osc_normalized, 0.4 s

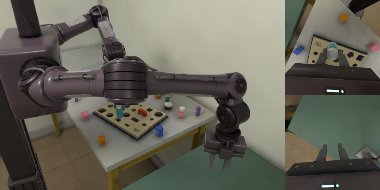R 550 -488 221, 0 0 -100, 84 -54 0, 33. L 370 23 169, 0 0 -100, -69 73 0, 33. Base. Camera 141 -848 771, 32 80 -51, 93 -36 2

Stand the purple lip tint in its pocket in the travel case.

[0.000, 0.002, 0.001, 0.000, 0.000, 0.000, 0.40, -0.003, 0.003, 0.001, 0.000, 0.000, 0.000, 0.48, 0.052, 0.058, 0.030]
